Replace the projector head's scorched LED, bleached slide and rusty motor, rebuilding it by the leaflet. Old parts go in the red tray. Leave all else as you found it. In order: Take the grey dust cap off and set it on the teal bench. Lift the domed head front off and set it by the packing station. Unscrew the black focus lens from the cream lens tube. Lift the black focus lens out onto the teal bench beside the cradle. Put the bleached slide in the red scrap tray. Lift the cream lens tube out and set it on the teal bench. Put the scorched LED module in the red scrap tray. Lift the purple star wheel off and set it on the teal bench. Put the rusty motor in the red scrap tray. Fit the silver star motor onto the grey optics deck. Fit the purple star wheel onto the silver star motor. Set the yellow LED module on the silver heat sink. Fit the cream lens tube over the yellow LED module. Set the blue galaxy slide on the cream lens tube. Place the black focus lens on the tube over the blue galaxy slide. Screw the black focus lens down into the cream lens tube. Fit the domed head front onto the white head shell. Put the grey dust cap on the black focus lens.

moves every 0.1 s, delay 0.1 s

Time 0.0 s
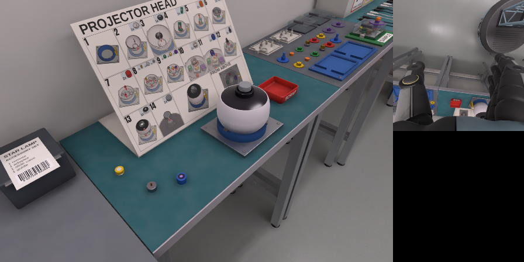C541 R642557346500600500438500421152t500408676i530590678m500590678r470590678e604418262

hold
Ri500503499r500503499
Ri500513494r500513494
Ri500521490r500521490
Ri500528482r500528482
Ri500521485r500521485
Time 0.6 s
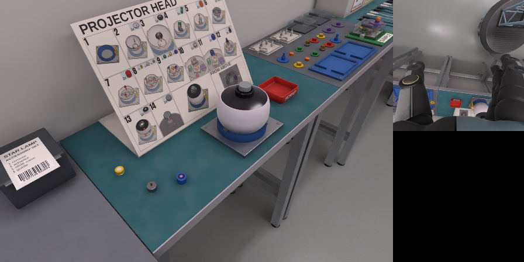C541 R642557346500600500438500421152t500408676i530611668m500590678r470611668e604418262

Ri500512490r500512490
hold
Ri500508494r500508494
Ri500507494r500507494
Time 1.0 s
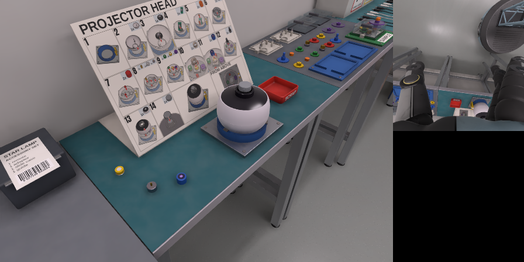C541 R642557346500600500438500421152t500407676i530619662m500590678r470619662e604418262

R496500501t500504500m500497500
R489500503t500507500m500493500e489498505
R476500506500501500500t500510500m500490500e483496507
R462500510t500511500m500489500
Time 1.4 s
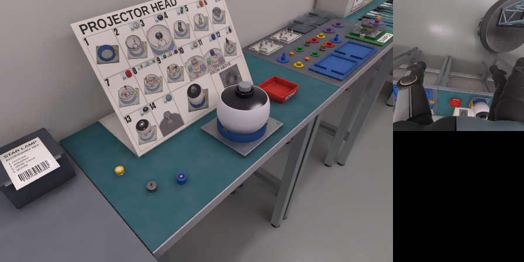C541 R638557348500600500438500422146t500414676i530624657m500583679r470624657e600417263

R453501513500502500500t500510499m500489499
R447502515500502500500t500508499m500489499
R444502515500502500500t500507499m500490499
R443501515t500506500m500490500
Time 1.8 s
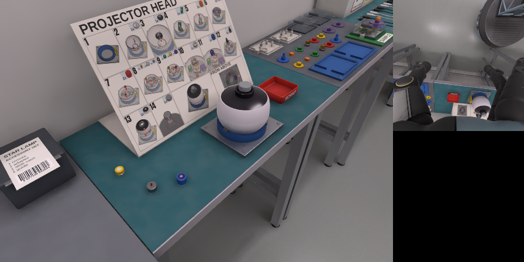C541 R617558353500600500436500423122t500424676i530625657m500569678r470624657e592416266

R444501516500502500500t500507500m500489500
R443502516t500507500m500488500
R443502515500502501500t500508500m500488500
R444501515t500509500m500488500
